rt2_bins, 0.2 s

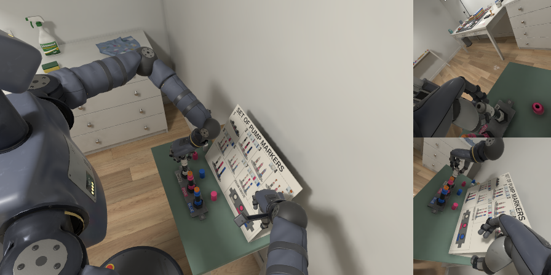R 519 -157 203, 0 0 -100, 34 94 0, 45, tips 15 16 124, 23 77 125, 6 77 125, -10 40 66, -22 40 60. L 405 205 128, 0 5 -100, 87 -49 -3, 17, tips 15 -28 124, 24 -58 126, 6 -62 125, -10 -43 56, -22 -42 51. Camera 243 -423 929, 26 63 -73, 91 -41 -3

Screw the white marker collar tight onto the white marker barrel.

0 128 128 128 128 128 128 134 128 128 128 128 128 128 128 128 128 128 128 128 128 128 128 129 128 128 129 128 105 251 128 128 128 128 128 128 128 128 128 128 128 128 128 128 128
